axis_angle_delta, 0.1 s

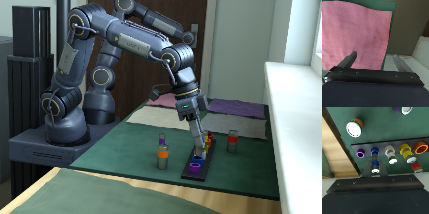R 571 -444 859, 34 -1 -94, 1 100 -1, 19. L 391 371 830, 0 0 -100, 0 100 0, 110. Base. Camera 678 -1469 1206, -20 95 -25, 97 22 6

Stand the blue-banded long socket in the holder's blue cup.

right position: 0.0 0.1 -0.3; gripper: 0.8
left position: 0.0 0.0 0.0; rotation: -0.11 -0.99 0.00 0.1
base: 0.0 0.0 0.0
